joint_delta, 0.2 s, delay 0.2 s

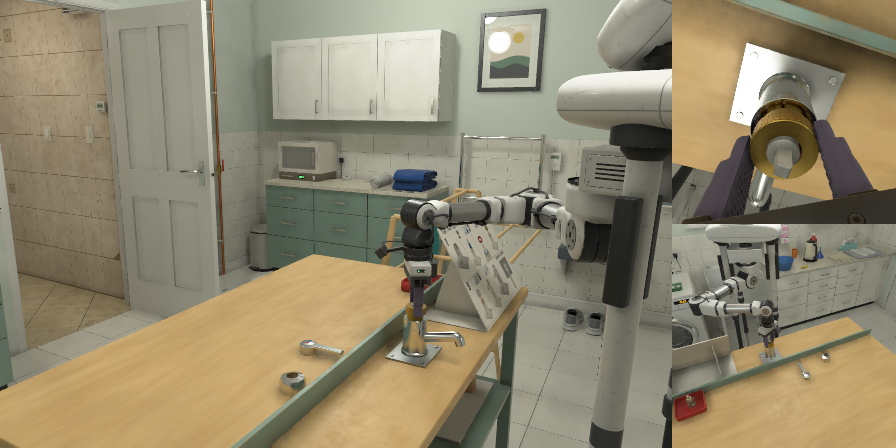R joints 44 87 -89 128 -91 93 -149, 592 132 939, -1 0 -100, 80 -60 -1, 47. Torso joints 682. Base. Camera -261 1020 1407, 78 -59 -21, -61 -80 0

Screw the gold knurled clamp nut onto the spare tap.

R500498494500495497500490 B500500500
